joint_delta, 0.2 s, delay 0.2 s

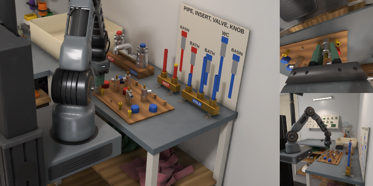R joints -46 31 114 1 35 -128, 349 300 825, 0 1 -100, 12 99 1, 24. Torso joints 450. Base. Camera -546 -1057 1667, 56 67 -48, 79 -62 5

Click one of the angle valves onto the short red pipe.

R516422480498597702488 B500500500
